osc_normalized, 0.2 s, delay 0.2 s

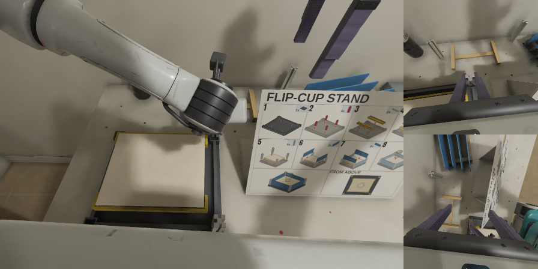R 499 -199 1118, 0 0 -100, -100 0 0, 115. L 470 -15 940, 61 -6 -79, 1 -100 9, 24. Base. Head 3 56. Camera 141 4 1331, 56 3 -83, 5 -100 0

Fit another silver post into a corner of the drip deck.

[0.000, 0.000, 0.000, 0.000, 0.000, 0.000, -0.79, -0.002, 0.002, -0.013, 0.007, -0.014, -0.001, 0.98, 0.000, 0.000, 0.000, 0.000, 0.000]
